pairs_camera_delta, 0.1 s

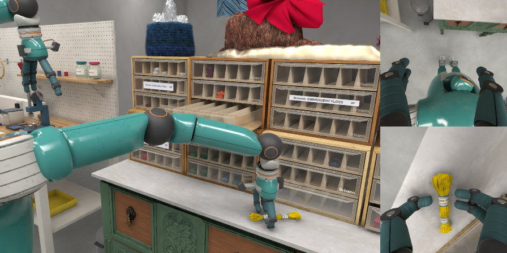R 219 268 872, 5 92 39, -7 -39 92, 38, tips 0 -28 129, 12 27 130, -12 27 130. L -443 -114 895, 6 94 35, 83 15 -54, 126, tips 0 75 145, 12 -74 147, -12 -74 147. Camera 1391, 1 -97 -24

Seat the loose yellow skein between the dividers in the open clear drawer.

R: position x=+0 y=+0 z=+0 rotation rx=+0.1 ry=+0.0 rz=+0.0 grip=-6 thumb thumb_x=+0 thumb_y=+5 thumb_z=+0 index index_x=+0 index_y=-5 index_z=+0 middle middle_x=+0 middle_y=-5 middle_z=+0 | L: position x=+0 y=+0 z=+0
